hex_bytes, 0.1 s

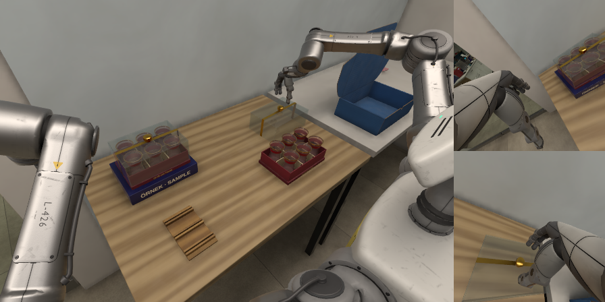R 248 526 967, 0 100 -1, -28 1 96, 65, tips 12 10 134, 26 91 136, 7 92 136, -11 43 72. L -356 425 384, 0 100 0, 66 0 -75, 104, tips 9 10 133, 25 -112 135, 6 -113 135, -11 -113 131. Base. Camera 700, 1 66 75, 100 -2 0

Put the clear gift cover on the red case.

7EB8238898008008005E88008008008008008008008008008008008008067FC7FF800800800000800800800800800800800800800800800800800800800
